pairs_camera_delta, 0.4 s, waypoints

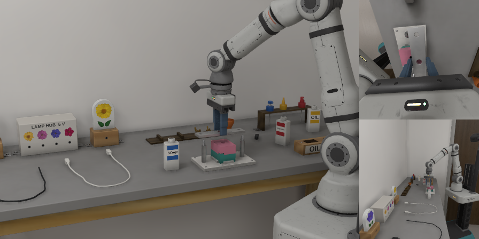R 130 33 1752, 0 96 26, -37 -24 90, 35. Base. Camera 613, -1 -96 -27

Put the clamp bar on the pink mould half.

position x=+3 y=+3 z=-9 rotation rx=+0.5 ry=+0.0 rz=+0.0 grip=-35 | base forward=+0 left=+0 turn_left=+0.0
